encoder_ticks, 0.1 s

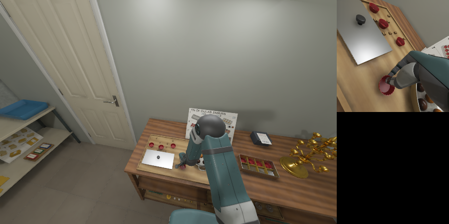R joints -22 50 124 -24 0, 467 179 29, -11 -4 -99, 92 37 -12, 0, tips 16 38 124, 16 55 126, 6 43 74. Torso joints 747. Base. Camera 24 191 890, 76 16 -63, 21 -98 0
1800,2618,3460,1773,2050,0,16,38,124,16,55,126,6,43,74,747,0,0,2048

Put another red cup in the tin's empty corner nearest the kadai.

1800,2618,3460,1773,2050,0,15,42,124,16,50,125,6,43,74,747,0,0,2048
